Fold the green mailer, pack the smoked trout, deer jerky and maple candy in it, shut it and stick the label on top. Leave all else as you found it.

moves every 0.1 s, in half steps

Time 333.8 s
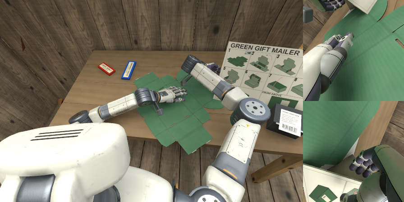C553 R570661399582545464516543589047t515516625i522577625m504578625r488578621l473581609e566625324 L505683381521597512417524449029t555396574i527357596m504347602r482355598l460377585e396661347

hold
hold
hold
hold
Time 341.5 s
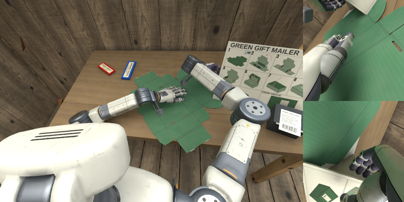C553 R570661399582545464516543589047t515516625i522577625m504578625r488578621l473581609e566625324 L505683381521597512417524449029t555396574i527357596m504347602r482355598l460377585e396661347

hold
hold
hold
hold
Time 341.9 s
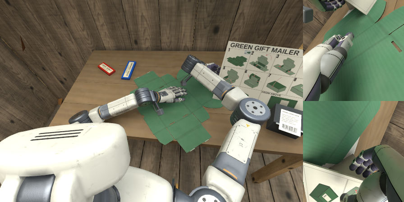C553 R570661399582545464516543589047t515516625i522577625m504578625r488578621l473581609e566625324 L505683381521597512417524449029t555396574i527357596m504347602r482355598l460377585e396661347

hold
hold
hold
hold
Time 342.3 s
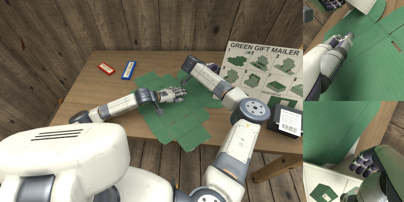C553 R570661399582545464516543589047t515516625i522577625m504578625r488578621l473581609e566625324 L505683381521597512417524449029t555396574i527357596m504347602r482355598l460377585e396661347

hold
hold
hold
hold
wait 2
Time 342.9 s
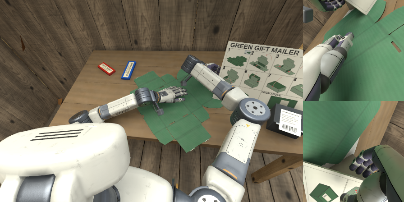C553 R570661399582545464516543589047t515516625i522577625m504578625r488578621l473581609e566625324 L505683381521597512417524449029t555396574i527357596m504347602r482355598l460377585e396661347

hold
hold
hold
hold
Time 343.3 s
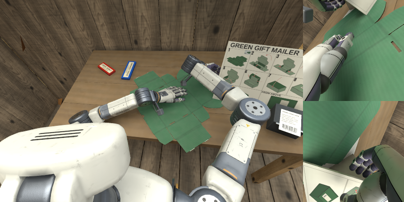C553 R570661399582545464516543589047t515516625i522577625m504578625r488578621l473581609e566625324 L505683381521597512417524449029t555396574i527357596m504347602r482355598l460377585e396661347

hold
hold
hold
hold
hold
